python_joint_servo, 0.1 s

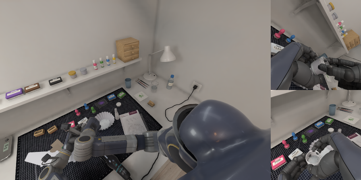R joints 3 25 -62 95 -30 -93 128, 506 -3 201, 58 34 -75, 50 -87 0, 34, tips 16 21 124, 24 69 125, 7 70 125, -10 42 56, -22 42 51. L joints -56 29 94 66 65 -80 -22, 511 6 177, 0 -100 4, -100 0 0, 34, tips 15 -22 124, 21 -71 126, 4 -71 125, -12 -65 122, -28 -68 109. Torso joints 659. Camera 99 -51 766, 58 -45 -68, -61 -79 0
right.servo_j([0.059, 0.438, -1.083, 1.665, -0.519, -1.625, 2.234])
right.gripper.move(0.034)
right.move_thumb(0.016, 0.021, 0.124)
right.move_index(0.024, 0.069, 0.125)
right.move_middle(0.007, 0.070, 0.125)
right.move_ring(-0.010, 0.042, 0.056)
right.move_little(-0.022, 0.042, 0.051)
left.servo_j([-0.974, 0.499, 1.648, 1.154, 1.131, -1.404, -0.390])
left.gripper.move(0.034)
left.move_thumb(0.015, -0.022, 0.124)
left.move_index(0.021, -0.071, 0.126)
left.move_middle(0.004, -0.071, 0.125)
left.move_ring(-0.012, -0.065, 0.122)
left.move_little(-0.028, -0.068, 0.109)
torso.move(0.659)

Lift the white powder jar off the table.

right.servo_j([0.060, 0.438, -1.084, 1.666, -0.519, -1.625, 2.233])
right.gripper.move(0.018)
right.move_thumb(0.017, 0.033, 0.122)
right.move_index(0.023, 0.064, 0.124)
right.move_middle(0.006, 0.064, 0.123)
left.servo_j([-0.973, 0.499, 1.648, 1.153, 1.131, -1.404, -0.390])
left.gripper.move(0.019)
left.move_thumb(0.018, -0.050, 0.115)
left.move_index(0.020, -0.053, 0.121)
left.move_middle(0.004, -0.062, 0.123)
left.move_ring(-0.012, -0.064, 0.122)
left.move_little(-0.028, -0.065, 0.109)
